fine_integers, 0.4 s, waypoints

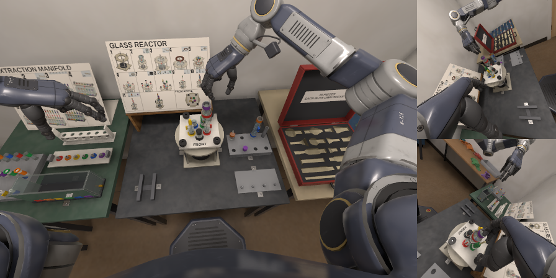R 506 -75 356, -1 -2 -100, -19 98 -2, 40, tips 15 19 124, 24 74 125, 6 74 125, -10 40 62, -22 40 56. L 369 297 404, 0 0 -100, -44 90 0, 96, tips 15 11 123, 24 -105 124, 6 -105 125, -10 -40 66, -22 -39 59. Base. Camera 103 -4 720, 53 -5 -84, -8 -100 0
50584,-7477,35629,3040,-31185,305,3997,1456,1900,12434,2385,7420,12506,631,7373,12509,-986,4040,6154,-2156,3974,5621,36857,29662,40364,7035,-30617,59,9600,1513,1129,12332,2368,-10508,12444,597,-10510,12546,-974,-3982,6567,-2157,-3925,5930,0,0,0

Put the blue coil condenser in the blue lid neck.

53513,-19439,28837,4185,-30268,1754,4019,1469,1801,12435,2379,7367,12513,646,7392,12506,-983,4029,6528,-2155,3936,5898,36893,29577,40416,7035,-30611,63,9600,1471,1132,12340,2361,-10523,12497,639,-10510,12543,-989,-3999,6505,-2115,-3904,5928,2,9,2
